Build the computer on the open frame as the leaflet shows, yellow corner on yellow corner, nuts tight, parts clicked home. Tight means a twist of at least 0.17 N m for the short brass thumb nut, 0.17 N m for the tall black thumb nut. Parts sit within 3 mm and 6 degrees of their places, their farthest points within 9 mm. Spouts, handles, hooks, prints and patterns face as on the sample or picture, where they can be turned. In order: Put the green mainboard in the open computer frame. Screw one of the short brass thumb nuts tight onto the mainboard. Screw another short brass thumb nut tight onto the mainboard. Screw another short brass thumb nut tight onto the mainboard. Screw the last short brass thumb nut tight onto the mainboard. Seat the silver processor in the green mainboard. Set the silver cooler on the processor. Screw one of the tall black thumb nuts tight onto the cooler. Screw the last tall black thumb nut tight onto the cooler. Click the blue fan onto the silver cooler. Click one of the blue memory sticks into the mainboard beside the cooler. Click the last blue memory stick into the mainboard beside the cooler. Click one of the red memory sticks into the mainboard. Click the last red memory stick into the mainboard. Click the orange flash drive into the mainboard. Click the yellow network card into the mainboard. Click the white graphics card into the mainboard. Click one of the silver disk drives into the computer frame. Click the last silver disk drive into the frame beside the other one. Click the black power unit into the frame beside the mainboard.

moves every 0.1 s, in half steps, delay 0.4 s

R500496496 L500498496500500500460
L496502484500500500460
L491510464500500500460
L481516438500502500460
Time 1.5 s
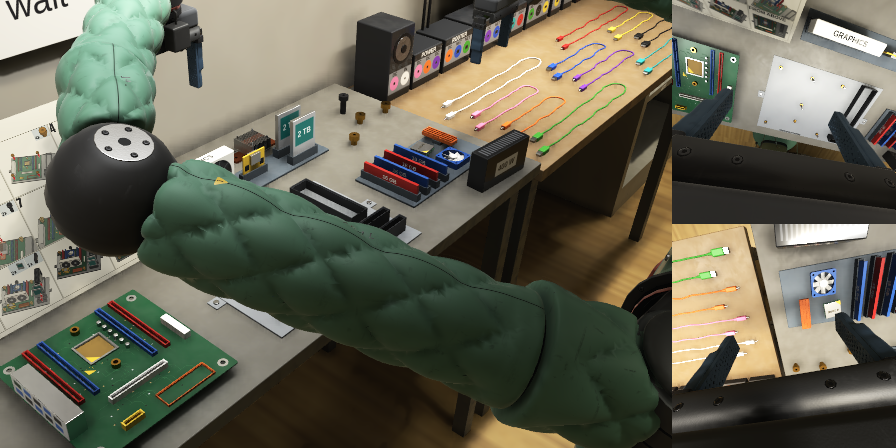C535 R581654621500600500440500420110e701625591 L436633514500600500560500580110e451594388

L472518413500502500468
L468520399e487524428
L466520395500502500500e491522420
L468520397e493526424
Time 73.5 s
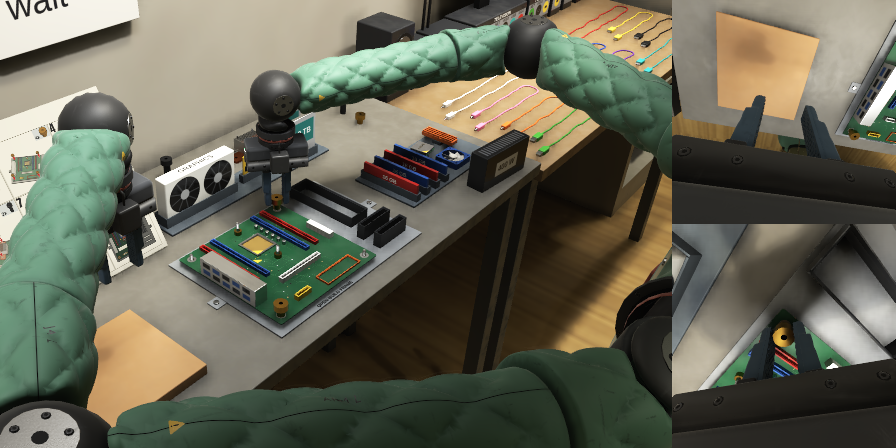C535 R475702549500600500599500513022e595636588 L427669453501600500565499576043e451616328

R502498500500572500500
R502498500500544500500
hold
hold
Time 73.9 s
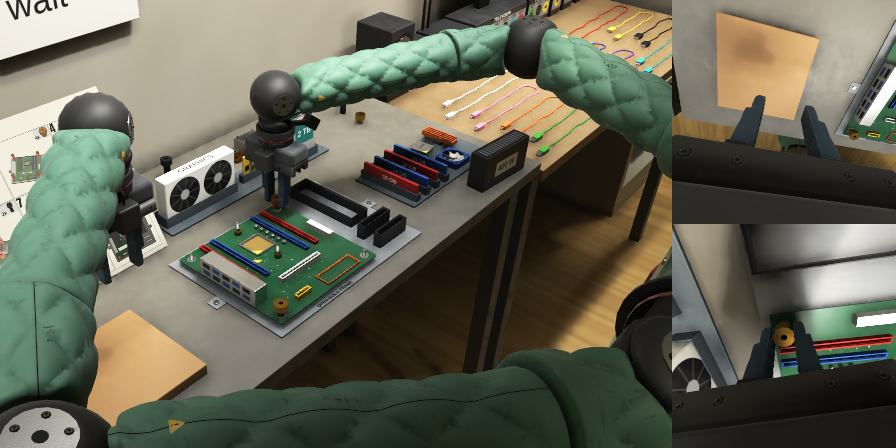C535 R475702549500600500578500437022e595636588 L427669453501600500565500576043e451616328

R502498500500470500510
R502498500500438500500
R502498500500416500500
R502498500500400500500
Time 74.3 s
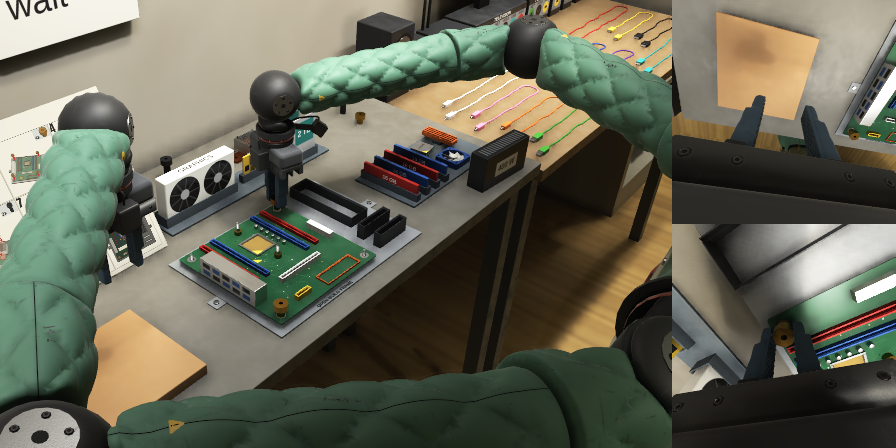C535 R475702549500600500558500419021e595636588 L427669453501600500565500576043e451616328

R504498500500396500500
R504498500500394500500e490502496
R504496500500394500500
R502496500500396502500
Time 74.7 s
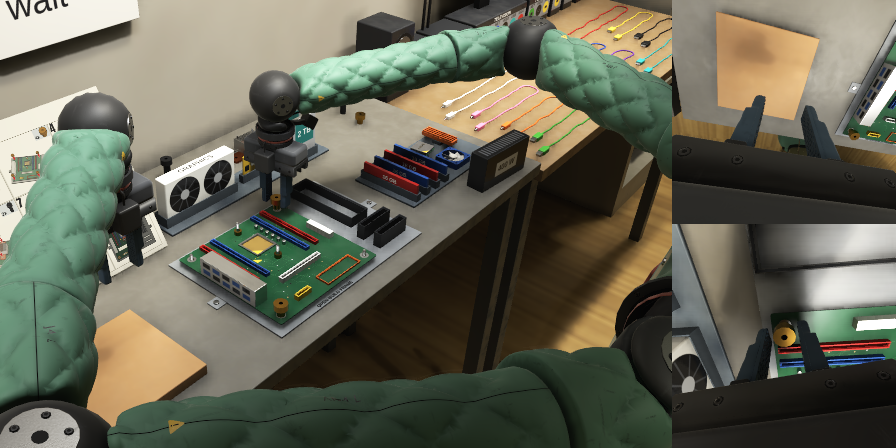C535 R474702549500600500590500457031e595637588 L427669453501600500565499576043e451616328

R502496500500394502500
R504498500500394500500
R504498500500394500500
R502498500500396500500e484502494
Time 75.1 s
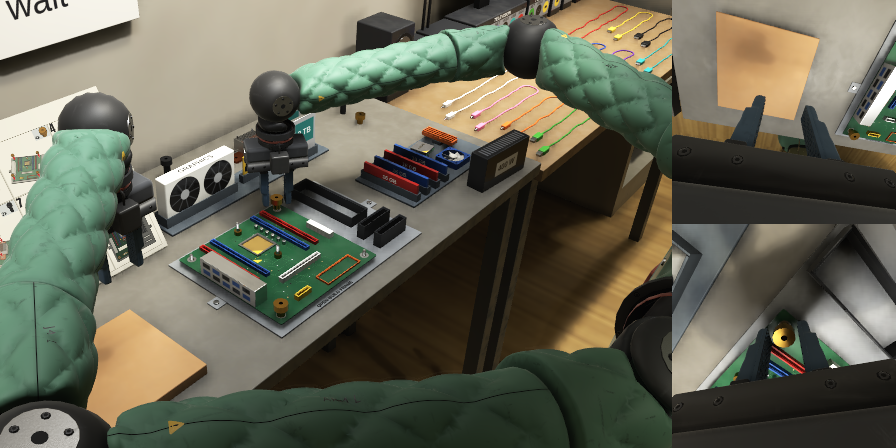C535 R474702549500600500594500535031e595636588 L427669453500600500565499576043e451616328

R502496500500394500500
R502496500500394500500
R504496500500396502500
R504498500500392502500
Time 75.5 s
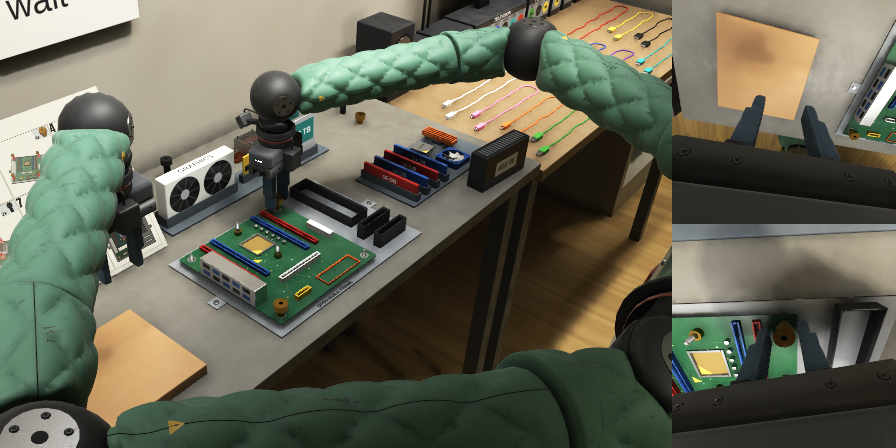C535 R475702549500600500540500592031e595637588 L427669453501600500565500576043e451616328

R504498500500394500500
R502498500500396500500e484500494
R502496500500394500500
R502496500502396500500
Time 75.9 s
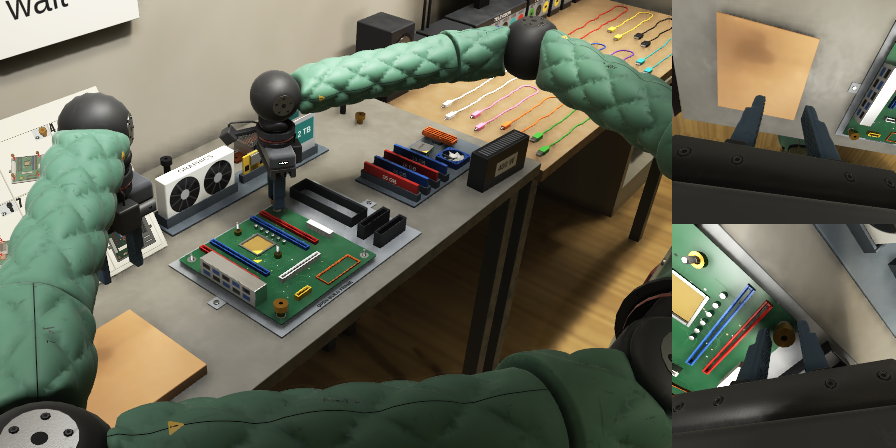C535 R475702549500600500461500592031e595637588 L427669453501600500565499576043e451616328

R502496500500394500500
R502496500500394500500
R504498500500394500500
R504498500500394500500
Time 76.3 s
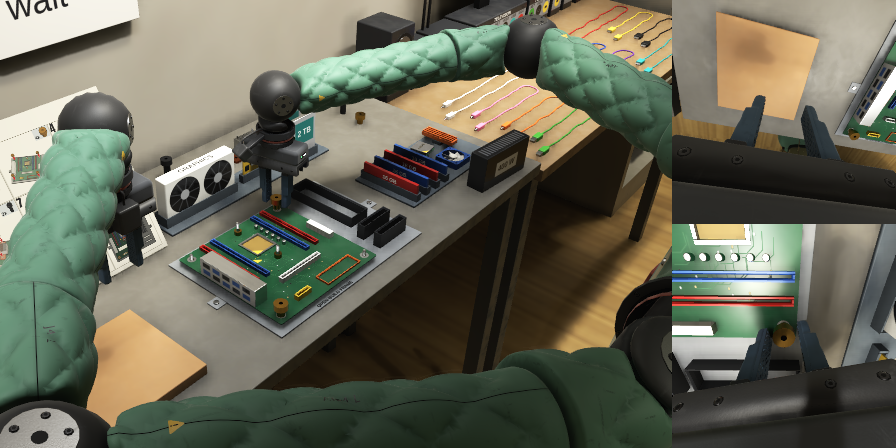C535 R475702549500600500407500536031e595636588 L427669453501600500565499576043e451616328

R502498500500394500500e488502496
R502498500500394500500
R504496500500394500500
R504496500500394500500
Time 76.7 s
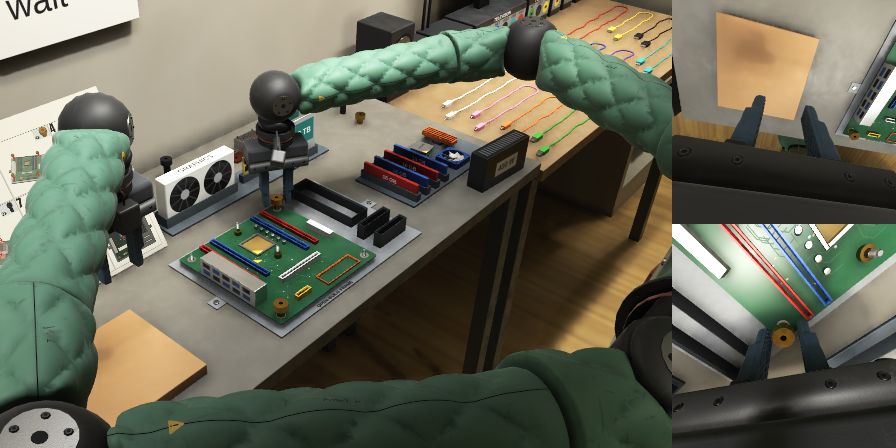C535 R475702549500600500410500457031e595637588 L427669453501600500565500576043e451616328

R502498500500402500500
R502498500500420500469
R504498500500466500500
R504496500500524500500e488500496
